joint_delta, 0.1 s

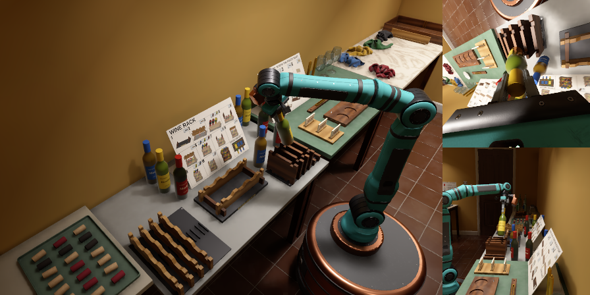R joints -43 -4 91 -22 111 38, 468 271 343, 1 -47 -88, 0 88 -47, 29. Base. Camera -187 1205 1085, 57 -52 -64, -67 -75 1

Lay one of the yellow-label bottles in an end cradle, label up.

R377490556389491418471 B500500500
